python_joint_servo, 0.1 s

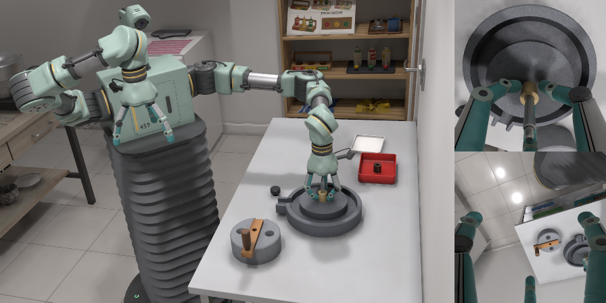R joints 125 26 -88 91 -107 134 111, 439 -108 394, 0 0 -100, 0 100 0, 142, tips 0 -82 147, 71 41 147, -71 41 147. L joints 84 51 -86 83 -128 108 17, 550 358 79, 0 0 -100, 94 34 0, 30, tips 0 22 147, 20 -12 147, -20 -12 146. Torso joints 372. Base. Camera 1614 -349 953, -82 32 -48, 42 90 -11
right.servo_j([2.174, 0.451, -1.529, 1.587, -1.876, 2.340, 1.932])
right.gripper.move(0.142)
right.move_thumb(0.000, -0.082, 0.147)
right.move_index(0.071, 0.041, 0.147)
right.move_middle(-0.071, 0.041, 0.147)
left.servo_j([1.475, 0.885, -1.500, 1.454, -2.241, 1.890, 0.305])
left.gripper.move(0.030)
left.move_thumb(0.000, 0.022, 0.147)
left.move_index(0.020, -0.012, 0.147)
left.move_middle(-0.020, -0.012, 0.146)
torso.move(0.372)
base.move(0.000, 0.000, 0.000)

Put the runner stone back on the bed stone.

left.servo_j([1.492, 0.884, -1.503, 1.453, -2.239, 1.906, 0.297])
left.gripper.move(0.041)
left.move_thumb(0.000, 0.030, 0.147)
left.move_index(0.027, -0.016, 0.147)
left.move_middle(-0.027, -0.015, 0.146)
